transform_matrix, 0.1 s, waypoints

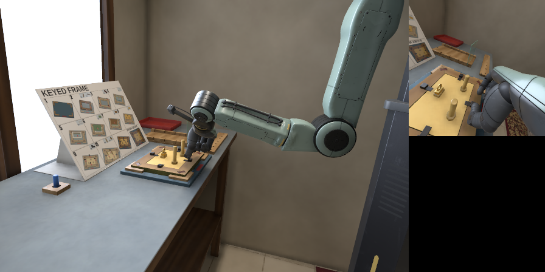R 464 274 41, 27 14 -95, 66 -75 7, 13, tips 22 33 129, 23 79 130, 8 52 90, -13 48 80. Base. Camera -338 679 374, 84 -47 -28, -47 -88 7
matrix: 0.703 0.659 0.268 0.464 0.647 -0.748 0.145 0.274 0.296 0.071 -0.953 0.041; gripper: 0.013; thumb: 0.022 0.033 0.129; index: 0.023 0.079 0.130; middle: 0.008 0.052 0.090; ring: -0.013 0.048 0.080
base: 0.000 0.000 0.000

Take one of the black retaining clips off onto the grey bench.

matrix: 0.696 0.662 0.279 0.464 0.648 -0.746 0.155 0.274 0.310 0.073 -0.948 0.031; gripper: 0.014; thumb: 0.022 0.033 0.128; ring: -0.014 0.048 0.080
